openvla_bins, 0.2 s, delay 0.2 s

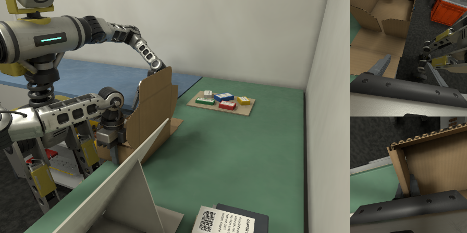R -187 137 847, -1 90 44, 43 -39 81, 9. L -136 -34 1141, -29 92 -28, -91 -18 37, 91. Base. Camera 511, 0 -90 -44

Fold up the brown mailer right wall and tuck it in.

121 138 112 128 126 127 0 128 128 128 128 128 128 211 128 128 128
